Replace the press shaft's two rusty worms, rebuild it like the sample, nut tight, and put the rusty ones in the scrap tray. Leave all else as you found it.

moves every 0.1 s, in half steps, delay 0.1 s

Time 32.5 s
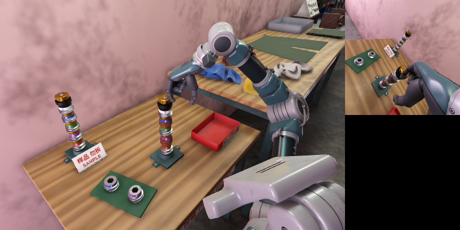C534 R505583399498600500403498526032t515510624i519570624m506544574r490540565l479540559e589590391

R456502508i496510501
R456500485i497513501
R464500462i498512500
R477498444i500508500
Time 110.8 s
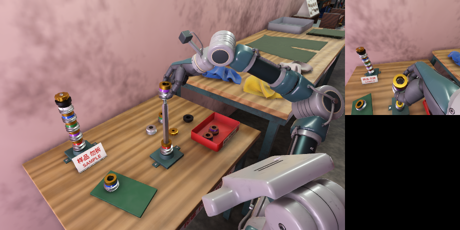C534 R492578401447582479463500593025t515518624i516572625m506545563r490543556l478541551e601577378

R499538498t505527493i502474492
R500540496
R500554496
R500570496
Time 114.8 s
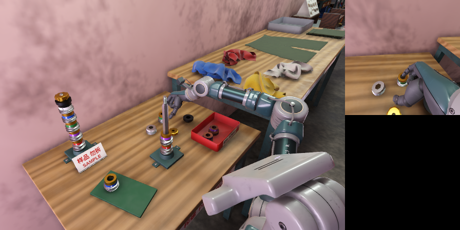C534 R490631455448582476459501591039t515510624i515584626m506544574r490540566l479539560e591595392

R491506533
R496500517
R498500507
hold
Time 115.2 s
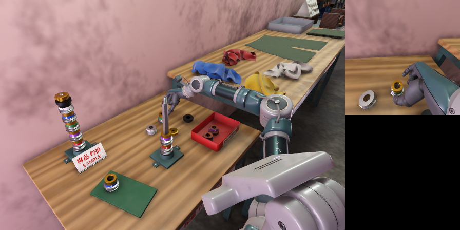C534 R487633464448582476458500591039t515510624i515584626m506544574r490540566l479539560e583595395

hold
hold
R490520495
R482540492
R482554492
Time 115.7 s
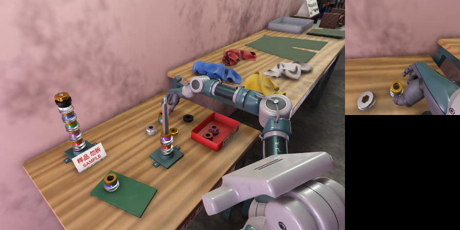C534 R487634464447582476459500591039t515510624i515584626m506544574r490540566l479539560e583595396

R489550493
R496538495
R500524496
R501510497
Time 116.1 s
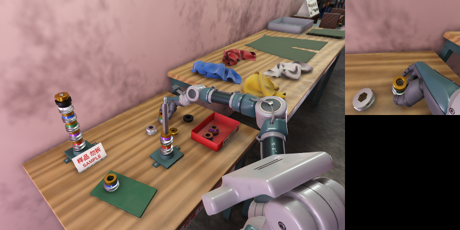C534 R484645463448582476459500591039t515510624i515584626m506544574r490540566l479539560e581597397

R501506497
hold
hold
hold
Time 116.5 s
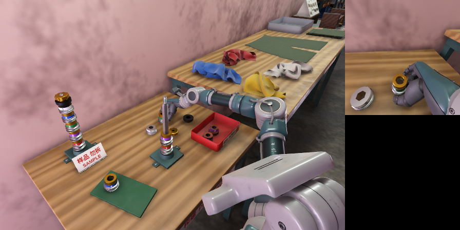C534 R484647463447582476459500591039t515510624i515584626m506544574r490540566l479539560e581598397

R502498493
R503498490
R501498491
hold
hold
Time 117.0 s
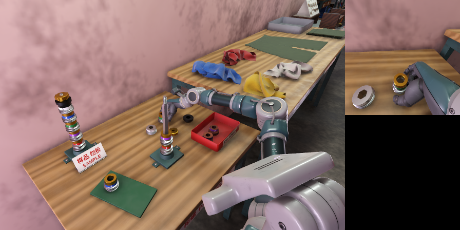C534 R484646462447582476459500591039t515510624i515584626m506544574r490540566l479539560e582598397

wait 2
Rt500504500i500496500
hold
Rt500504500i500496500
Rt500504500i500495500
Ri500495500
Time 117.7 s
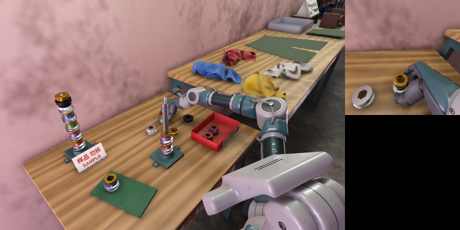C534 R484647463447582476459500591034t515513625i515580626m506544574r490540566l479539560e582598397

Rt500504500i500495500
Rt500504500i500499500
Rt500504500
Rt500500499i500498500
Rt500509499i501488498m500500499r500500499l500500499
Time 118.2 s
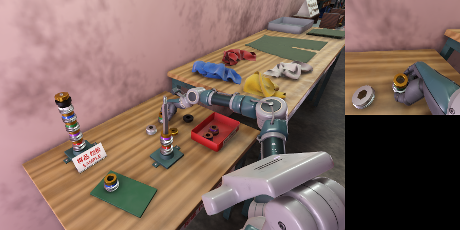C534 R484647463447582476459500591028t515517625i515577626m506544574r490540566l479539560e582598397

Rt501518496i502478495m500500497r500500497l501500497
Rt502526494i503473492
R500482496i503474493m500500497r500500497
R502454495t502526494i504474493m500500497r500500497l501500498
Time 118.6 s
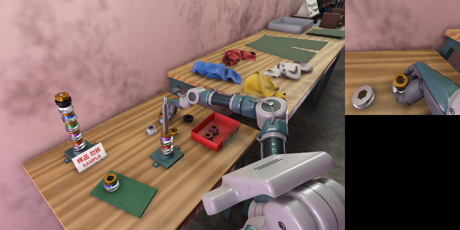C534 R484647463447582476459500591025t515518624i514574625m506544572r490540564l479539557e582598397

R502418489m500500497l501500498
R504392477t503527493m500500497r500500497l500500498
R505384462m500500497r500500497l500500498
R506386453
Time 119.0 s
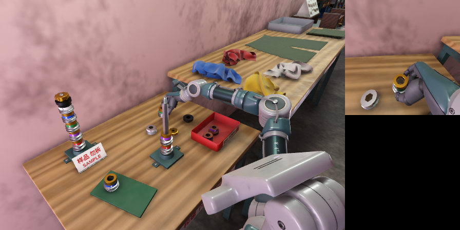C534 R485634461448582476459500591025t514518624i515574625m506544568r490540561l479539555e583594395

R506392449m500500497r500501497l500501498
R508392446
R507392444m500500497l500501498
R509392443
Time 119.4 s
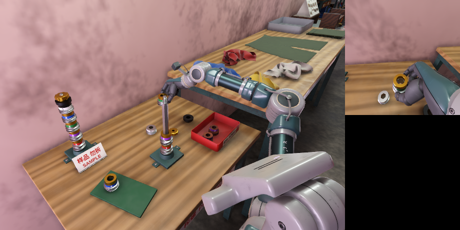C534 R486613451448582477459500591025t514519624i515574625m506544565r491541558l479540553e587586390

R508396441t504526493m500501498r499501499l500501499e508458471
R510398436
R509402428498500501500
R511410421
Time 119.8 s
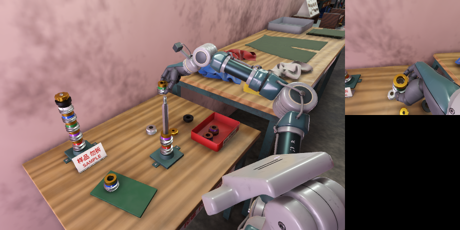C534 R487592440448582477458500591025t515519624i515574625m506545563r490542556l478541551e590578385

R512418412
R514428405
R515442398501500502500
R515460392
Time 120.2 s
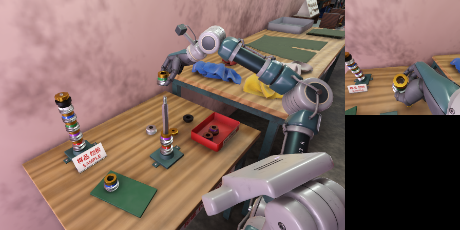C534 R490576423448582476458500591025t515519624i515574625m506545563r490542556l478541551e593572378

R513480399
R510494417
R508502446
hold
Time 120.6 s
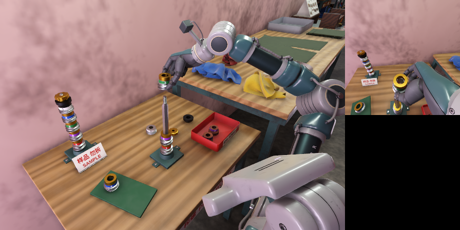C534 R492572404448582477459499591025t515519624i515574625m506545563r490542556l478541551e600570372

hold
hold
hold
R500510496
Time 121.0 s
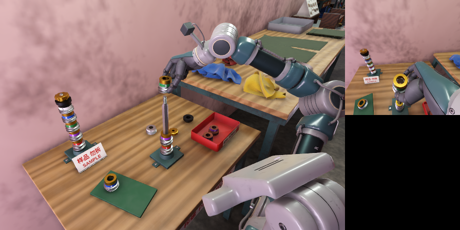C534 R492572401448582477459500591025t515519624i515574625m506545563r490542556l478541551e601570372

R500524496500502500500
R501534497
R501534497
R501536497
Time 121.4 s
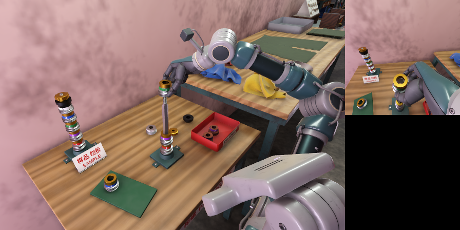C534 R492577401448582477459500591025t515519624i515574625m506545563r490542556l478541551e602572372

R501538497
R501538497
R501538497
R499548496
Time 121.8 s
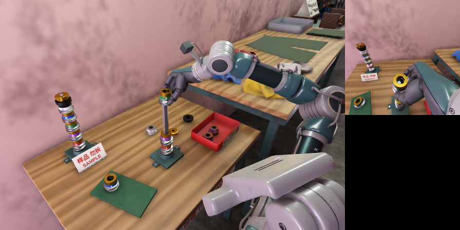C534 R492585401448582477460500591025t515519624i515574625m506545563r490542556l478541551e604576374

R501566497
R502582499
R504588499
R501588497
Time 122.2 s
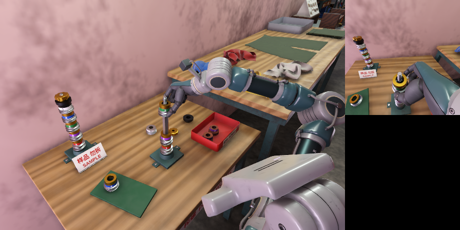C534 R492597401447582477460500591025t517519624i516574625m506545563r490542556l478541551e607583377

R501582497
R501564497499498498500
R501542497
R503520497
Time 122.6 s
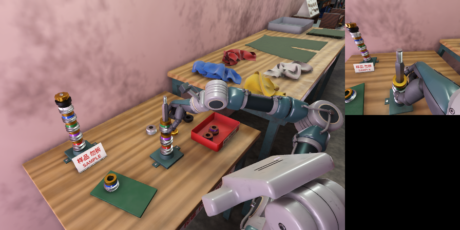C534 R492613401447582477459500591025t517519624i516574625m506545563r490542556l478541551e609593381

hold
hold
hold
R502502499t500513498i501486498
R502504499t499500500i500499500
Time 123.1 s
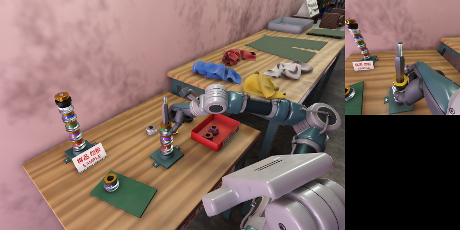C534 R492616401448582477459500591025t517519624i516574625m506545563r490542556l478541551e609595382

Rt500499500i500501500
Rt500499500i500501500
Rt500498500i500502500
R499492496t500498500i500502500
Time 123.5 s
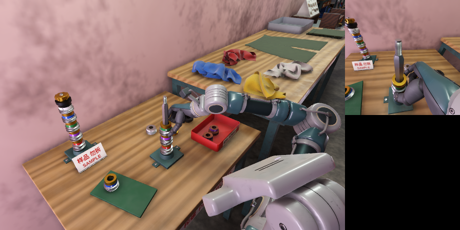C534 R493616401448582476459500591029t517517624i516577626m506545563r490542556l478541551e609595382

R499468496t499492500i500508500m500499504r500499503l500500502
R499438498t499493500i500506500m500499506l500499503
R502408499t498495500r500497505l501497504
R501390497501502502500m500500506r500499506l501498505
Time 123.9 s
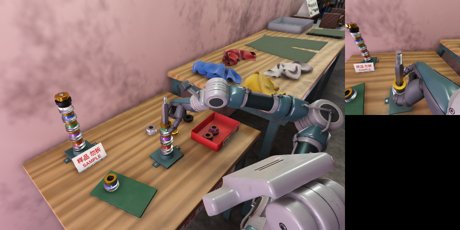C534 R492609401448582476459500591038t517510624i516583626m506544567r490541559l478541553e609591381

R501382497t499500500m500500506l500500503
R499380498l500501503
R499382498m500500503r500500502l500500502
R493388492r500500502
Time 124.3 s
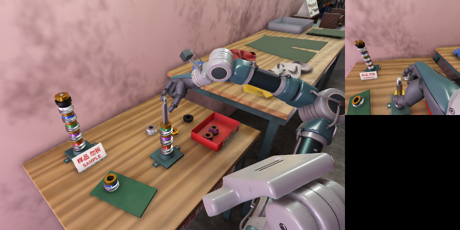C534 R492586401447582477460500591039t515510624i516583626m506544573r490540564l478540558e605578375

R468414471500496500500
R438448448502494499500l501500501
R419488432502490499500
R413514428501490502500
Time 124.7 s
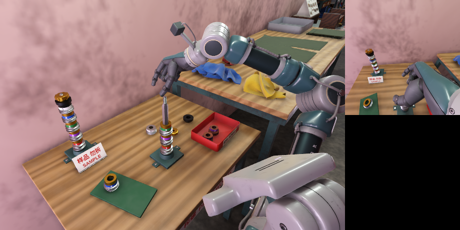C534 R484571394449582475457500590039t515510624i516583626m506544574r490540566l479539559e597566370

R419540432499490503500
R428560437501490502500
R439580446501488502500e467504521
R449592455500488500500
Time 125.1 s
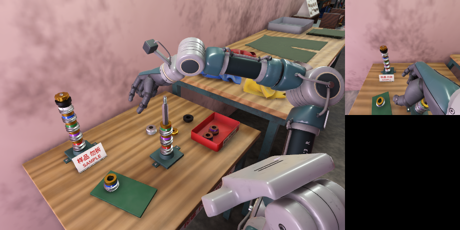C534 R468580381451582472450500587039t515510624i516583626m506544574r490540566l479539560e587559369

R457602465498490501500
R461604465500490500500e468516529
R463604465500490500500e464520535
R462606467500490500500e457526540
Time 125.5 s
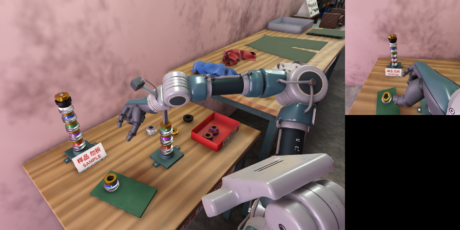C534 R460601374453582468444500583039t515510624i516583626m506544574r490540566l479539560e581560373

R462606467501490502500e451528540
R465604468501490502500e446530539
R467592470500492500500e446528533
R473578474500494500500e450532532
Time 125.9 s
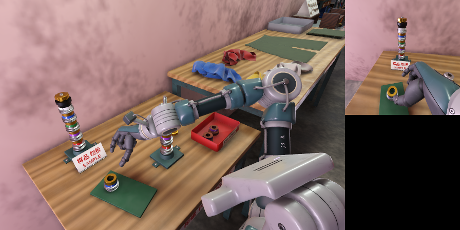C534 R452621368455582465439500579039t515510624i516583626m506544574r490540566l479539560e571565381

R480554482500496500500e465528526
R489532489500496500500
R495514493
R498508494
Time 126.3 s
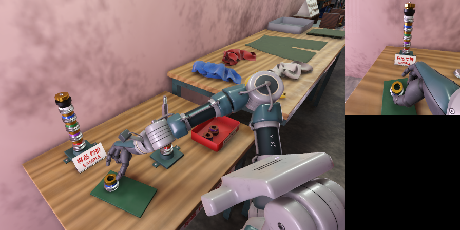C534 R449631365456582463437500577039t515510624i516583626m506544574r490540566l479539560e563570386

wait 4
R499498498
hold
R497498499
hold
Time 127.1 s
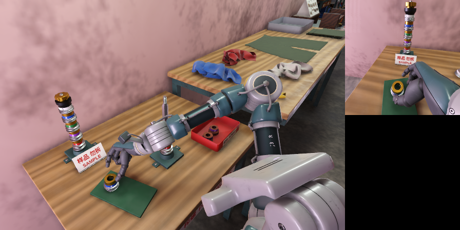C534 R448632365456582463437500577039t515510624i516583626m506544574r490540566l479539560e562570386

hold
hold
R492522495e486520514
R482542492e470534524
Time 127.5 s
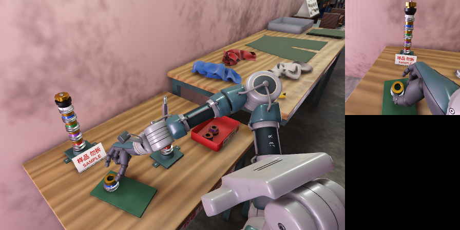C534 R448632365456582463437500577039t515510624i516583626m506544574r490540566l479539560e562570386

R482556492e467538525
R489550493
R498540494
R499524498
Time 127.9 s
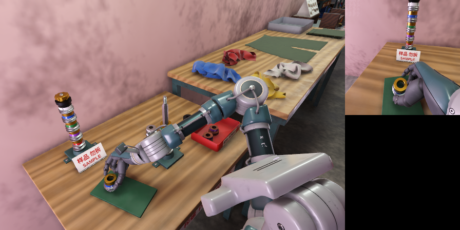C534 R445642364456582463437501577039t515510624i516583626m506544574r490540566l479539560e556576390

R500512500
R500506500
R501504497
hold
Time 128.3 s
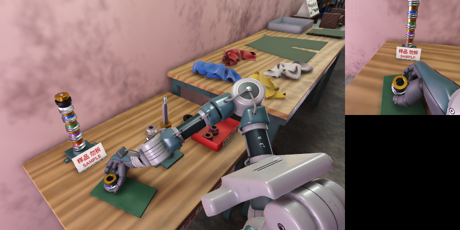C534 R445645365456582463437500577039t515510624i516583626m506544574r490540566l479539560e555578391

hold
hold
R504498494
R507498491
hold
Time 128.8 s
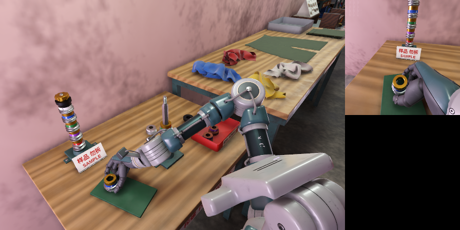C534 R445645364456582463437500577039t515510624i516583626m506544574r490540566l479539560e555578391

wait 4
R501500497
hold
R501502497
R501500497
hold
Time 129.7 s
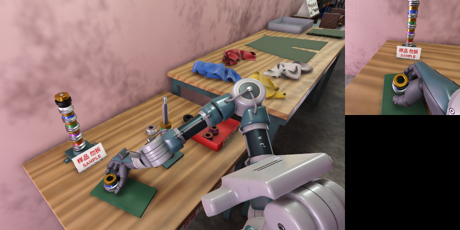C534 R446645364456582463437500577039t515510624i516583626m506544574r490540566l479539560e556578391

hold
Rt500505500i500496500
hold
Ri500496500
Rt499504500i499495500
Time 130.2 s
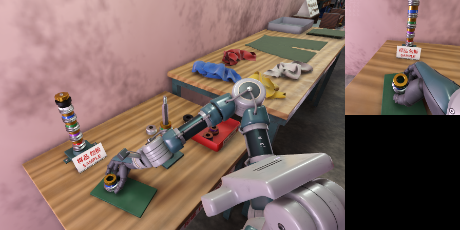C534 R446645364456582463437500577033t515514624i516580626m506544574r490540566l479539560e556578391

Ri499495500
Rt500503500i499500500
Rt500504500i500501500
Rt500504500
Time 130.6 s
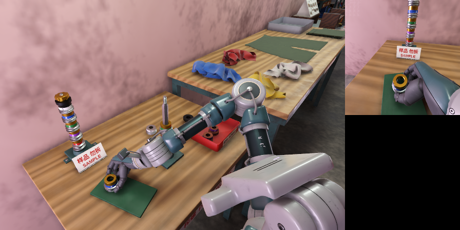C534 R446645364456582463437500577029t515517624i515578626m506544574r490540566l479539560e556578391

Rt500501500
Rt501508499i501489499m500500499r500500499l500500499
Rt501518496i502479496m500500497r500500497l500500497
Rt502525493i503472493
R501484497t502525493i503475493m500500497r500500497
R501458497t502527493i503473493m500500497r500500497l501501497
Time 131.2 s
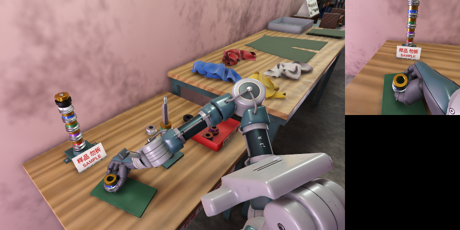C534 R446645364456582463437501577025t515519624i515576625m506544571r490540563l479539557e556578391

R505424502501498502500m500500497
R514398510503496501500m500500497r500500497
R525388521500494500500m500500497r500500497l500500498e563482487
R533388526500492500500e567502496
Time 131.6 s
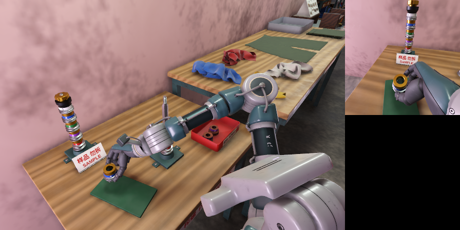C534 R448631365456582463435500576025t514519624i514575625m506544568r490540560l479540554e561573388

R537394531500490500500m500500497r500501497l500500498e563516504
R537396531500490500500e553518504
R536396529500490500500e544518505
R538396528500490500500m500501498r500501499l500501499
